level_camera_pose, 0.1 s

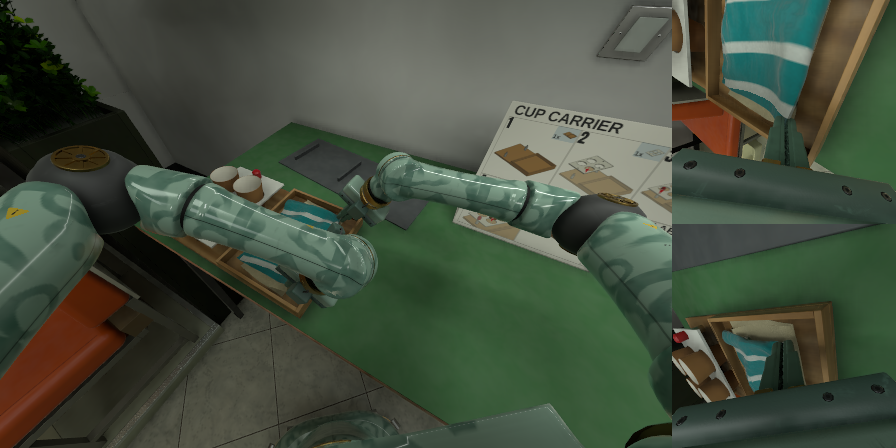R 18 431 406, -49 82 29, 71 57 -41, 2. L -91 433 215, -49 83 27, 72 56 -41, 2. Base. Head -9 49. Camera 484, 0 75 66, 100 0 0
R505608352451582529571557459002 L477608304451583527572556459002 B500500500 E500500

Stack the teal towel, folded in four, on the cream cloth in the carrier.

R505608351451583528571556459000 L478609303451583527572556459000
